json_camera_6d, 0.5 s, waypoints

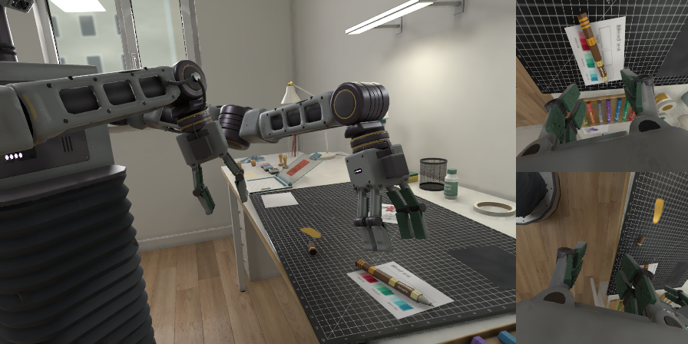R -65 51 637, 34 92 21, 94 -34 -6, 61. L 227 106 526, 23 97 -10, 90 -17 40, 70. Camera 346, -8 -97 -22
{"right": {"position": [-0.065, 0.051, 0.637], "rotation": [-0.015, -0.214, 0.977, 0.940, -0.336, -0.060], "gripper": 0.061}, "left": {"position": [0.227, 0.106, 0.526], "rotation": [-0.370, 0.180, 0.911, 0.901, -0.168, 0.399], "gripper": 0.070}}

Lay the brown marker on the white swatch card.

{"right": {"position": [-0.065, 0.051, 0.636], "rotation": [-0.015, -0.221, 0.975, 0.941, -0.332, -0.060], "gripper": 0.061}, "left": {"position": [0.223, 0.083, 0.526], "rotation": [-0.369, 0.178, 0.912, 0.902, -0.169, 0.398], "gripper": 0.070}}
